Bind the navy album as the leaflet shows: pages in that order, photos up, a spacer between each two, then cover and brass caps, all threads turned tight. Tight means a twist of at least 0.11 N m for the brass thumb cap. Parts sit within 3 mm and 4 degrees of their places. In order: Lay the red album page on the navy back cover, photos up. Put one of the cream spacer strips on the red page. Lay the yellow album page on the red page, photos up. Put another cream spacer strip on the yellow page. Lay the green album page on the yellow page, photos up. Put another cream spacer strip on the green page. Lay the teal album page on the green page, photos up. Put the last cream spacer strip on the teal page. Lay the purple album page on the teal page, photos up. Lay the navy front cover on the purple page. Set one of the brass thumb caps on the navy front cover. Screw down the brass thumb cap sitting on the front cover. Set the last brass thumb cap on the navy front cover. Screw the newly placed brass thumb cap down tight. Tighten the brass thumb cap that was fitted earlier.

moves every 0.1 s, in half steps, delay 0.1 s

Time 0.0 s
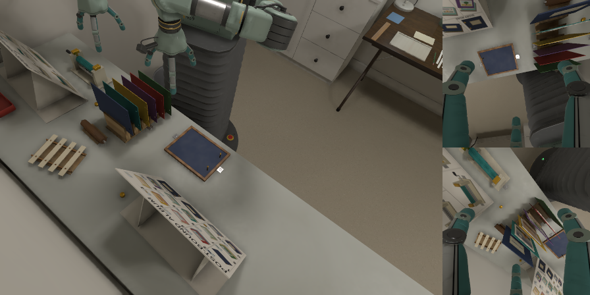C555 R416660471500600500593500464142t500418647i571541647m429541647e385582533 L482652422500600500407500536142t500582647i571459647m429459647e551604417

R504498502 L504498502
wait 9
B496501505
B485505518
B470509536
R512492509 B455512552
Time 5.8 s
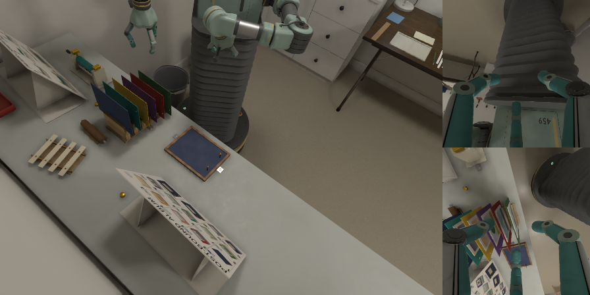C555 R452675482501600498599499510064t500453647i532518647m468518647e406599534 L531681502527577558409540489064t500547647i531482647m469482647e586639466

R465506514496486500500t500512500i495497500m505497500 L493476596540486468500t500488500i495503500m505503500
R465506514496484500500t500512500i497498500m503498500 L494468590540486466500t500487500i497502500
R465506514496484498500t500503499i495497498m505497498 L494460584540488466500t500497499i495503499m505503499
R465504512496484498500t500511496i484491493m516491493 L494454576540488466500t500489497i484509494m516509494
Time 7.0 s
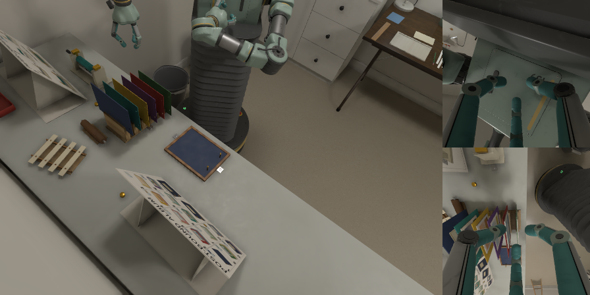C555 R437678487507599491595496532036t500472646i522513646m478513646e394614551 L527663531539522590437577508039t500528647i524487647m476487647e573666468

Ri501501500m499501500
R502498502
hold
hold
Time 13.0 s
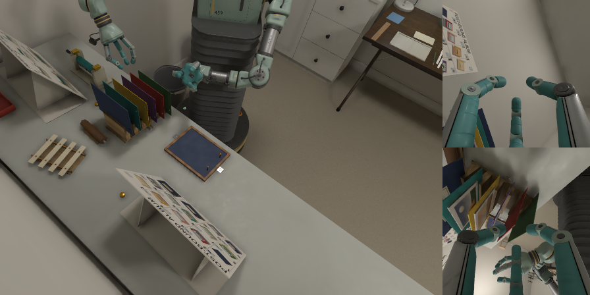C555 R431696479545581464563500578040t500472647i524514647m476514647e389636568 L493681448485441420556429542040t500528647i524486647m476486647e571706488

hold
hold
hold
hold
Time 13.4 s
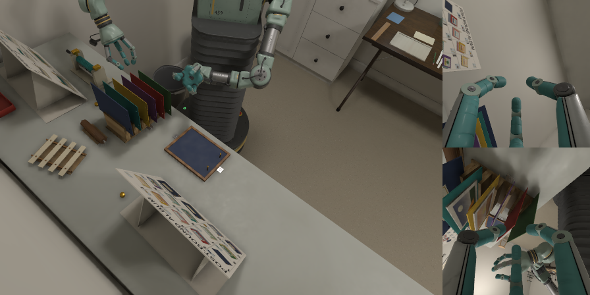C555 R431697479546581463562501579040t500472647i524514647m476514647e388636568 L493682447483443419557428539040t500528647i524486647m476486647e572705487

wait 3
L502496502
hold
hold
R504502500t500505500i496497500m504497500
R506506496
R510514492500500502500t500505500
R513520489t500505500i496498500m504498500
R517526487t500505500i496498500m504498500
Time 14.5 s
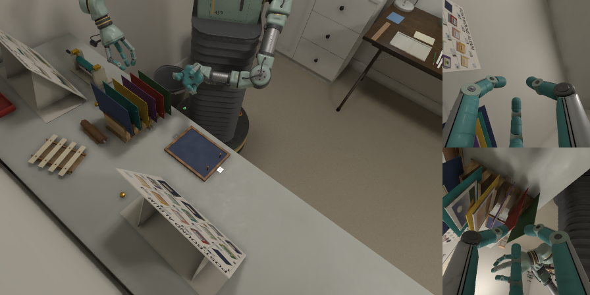C555 R431698478546581463562501579031t500476647i521512647m479512647e388636567 L492682447483443419557428539040t500528647i524486647m476486647e572705487

R521530485t500505500i496498500m504498500
R521530487t500505500i496498500m504498500
R521528487t500505500i496498500m504498500
R516522491t500505500i496498500m504498500
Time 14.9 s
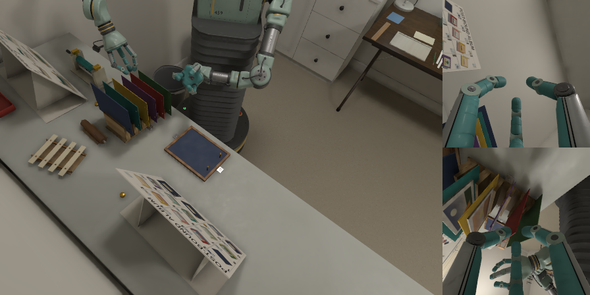C555 R434703476545581463562501579021t500482647i516509647m484509647e388640564 L492682447483443419557428539040t500528647i524486647m476486647e572705487

R512516495t500505500i496497500m504497500
R508508496t500505500i495497500m505497500
Rt500505500i495497500m505497500
Rt500505500i495497500m505497500
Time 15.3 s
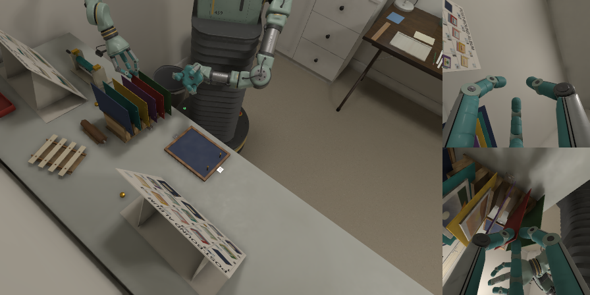C555 R436706474545581463562501579010t500489647i512507647m488507647e387642561 L492682447483443419557428539040t500528647i524486647m476486647e572705487

R502498502t500500499i497498500m505497500
Rt500500499i500500499m506496499
Rt500507497i493495496m507495496
Rt500518491i480488486m519489486
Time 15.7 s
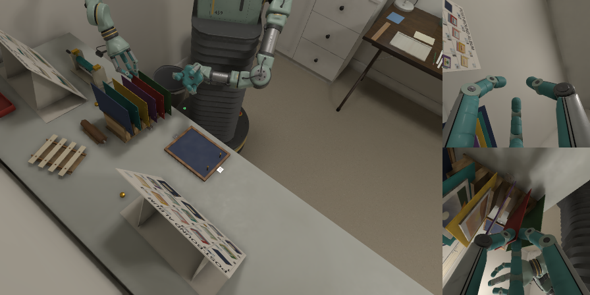C555 R436706474545581463562501579004t500489647i509505647m492505648e387643561 L492682447483443419557428539040t500528647i524486647m476486647e572705487

Rt500527484i471483476m528483475
Rt500528481i470482472m530481470
R502496502i471482473m530481471
R502488502
R504474502t500525483i474483477m527483475
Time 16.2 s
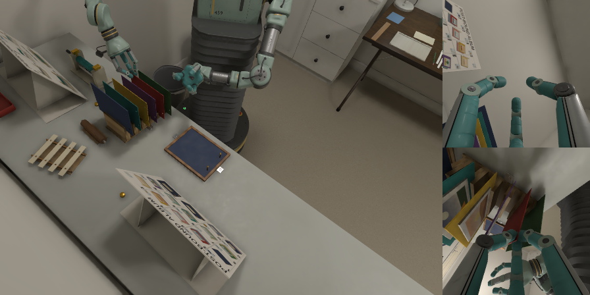C555 R436706474545581463562501579000t500493646i505504645m495505646e387643561 L492682447483443419557428539040t500528647i524486647m476486647e572705487

R506452498500502498500t500520488i480486484m522486482
R510432492502504494500
R519412477505504484500i479486483
R528400461505506474500t500520487i478486482m522485481
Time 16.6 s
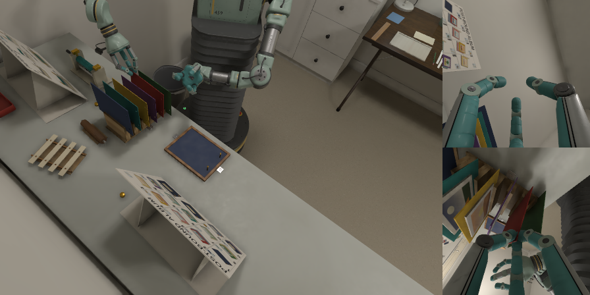C555 R436701474546581463562500578000t500492646i505504645m495505646e387642561 L492682447483443419557428539040t500528647i524486647m476486647e572705487

R537392442508508464500t500521487m523485481
R542390426510510458500i477485481m524485480
R542392412514510455500t500523485i475484479m525484478
R543398402516510455500t500525483i473483476m528482474e522568369
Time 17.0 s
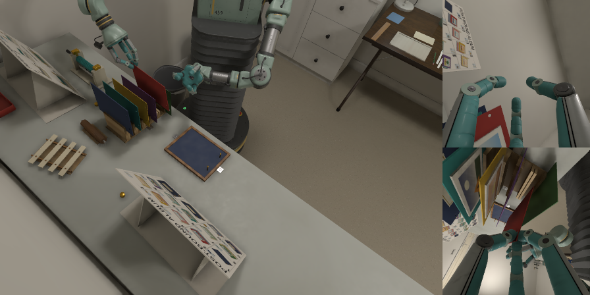C555 R441686466556575464565487575000t500492646i505504645m495505646e387648554 L492682447483443419557428539040t500528647i524486647m476486647e572705487

R543404394520510457500t500527481i471482473m530482471e535556351
R545412388524508461500
R554418384530508465500
R563426387533510470500t500526482m529481472
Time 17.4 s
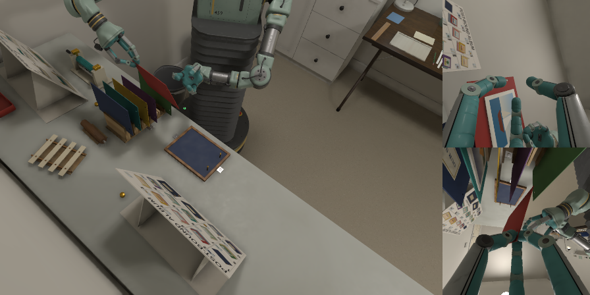C555 R447671450571563468563465569000t500493646i505505645m495505646e392658534 L492682447483443419557428539040t500528647i524486647m476486647e572705487

R579432396539510474500
R592438408541512478500
R600446427543510482500
R599454445541510488500
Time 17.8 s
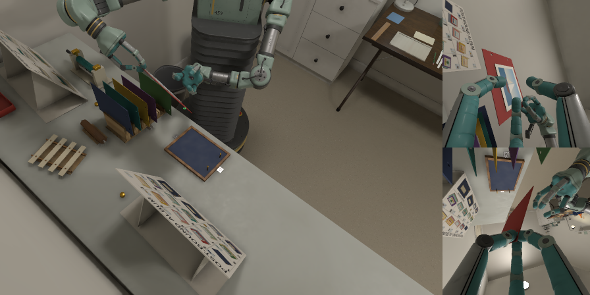C555 R458660433579557476559443557000t500493646i505505645m495505646e403657510 L492682446483443419557428539040t500528647i524486647m476486647e572705487

R584464464532508492500
R565474479524508495500
R541484490
R522490497
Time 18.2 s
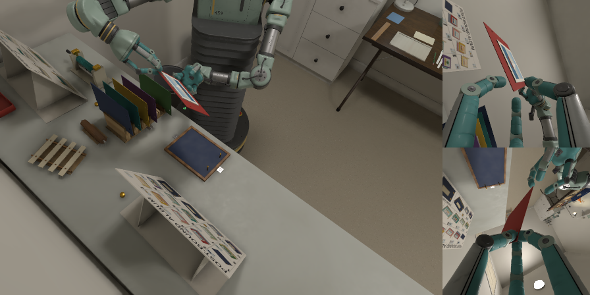C555 R470655426581556483557430543000t500493646i505505645m495505646e412653497 L493682446483443419557428539040t500528647i524486647m476486647e571705487

hold
hold
hold
hold
hold
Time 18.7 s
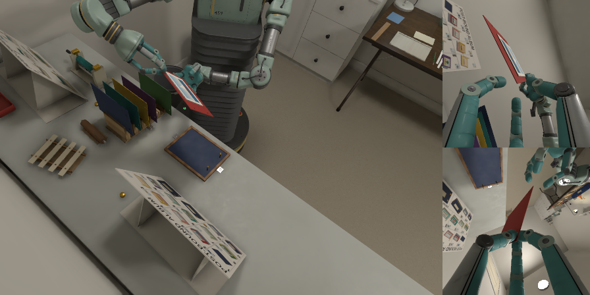C555 R474654425581556484558428539000t500493646i505505645m495505646e414653495 L492682447483443419557428539040t500528647i524486647m476486647e571705487

L500494500502500502500t500495500i496503500m504502500
L496492496502500504500
L492486492504498506500t500495500i496502500m504502500
L489482485506496508500t500495500i495502500m505503500
L487476479t500495500i495502500
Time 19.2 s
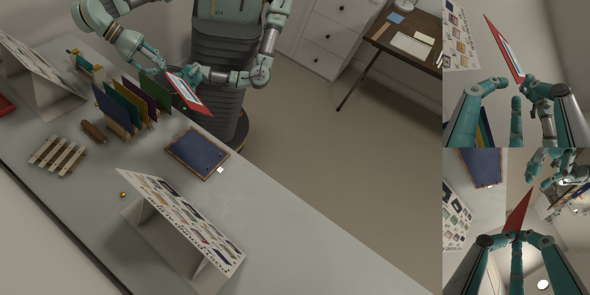C555 R474654425581556484558428539000t500493646i505505645m495505646e414653495 L492681445485444419558429538030t500523647i520488647m480488647e570705487

L487474475504498506500t500495500i496503500m504503500
L491474472t500495500i496503500m505503500
L495476472t500495500i496503500m505503500
L497480478t500495500i495503500m505503500
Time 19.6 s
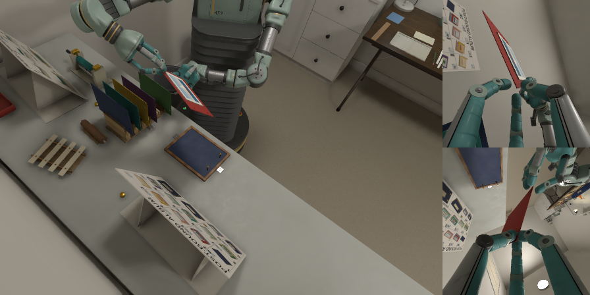C555 R474654425581556484558428539000t500493646i505505645m495505646e414653495 L490678441488445417560430538018t500516647i515491647m485491647e567702486

L499484484t500495500i495503500m505503500
Lt500495500i495503500m505503500
Lt500495500i495503500m505503500
L502496500i495503500m505503500
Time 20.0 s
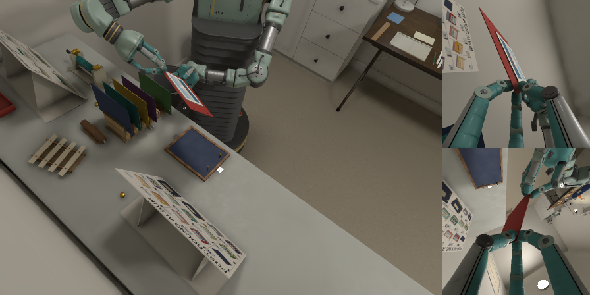C555 R474654425581556484558428539000t500493646i505505645m495505646e414653495 L489676438488445417560430538006t500511647i510494647m490494647e566700484

Lt500500499i494503499m501500499
Lt500494496i492505495m508505495
Lt500483491i481512486m519512486
Lt500474483i473517475m529517475
Lt500473481i471518472m530518472
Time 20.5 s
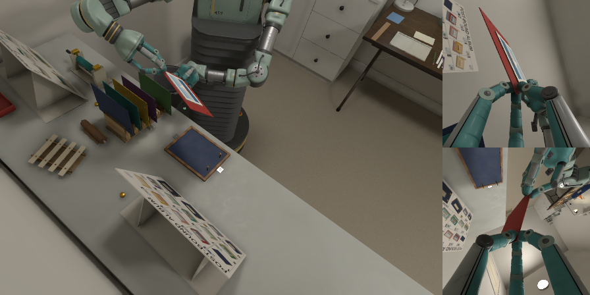C555 R474654425581556484558428539000t500493646i505504645m495504646e414653495 L489676438488445417560430538001t500510646i506496647m493495646e566699484

Lt500474482m529519473
Lm529518473
hold
Li472519474
Rt500520487i477486481m524485480
Rt500507497i492495495m509495495
Rt500499500i501500500m499500500
Rt500498500i502501500m498501500
Rt500497499i502501499m497501499
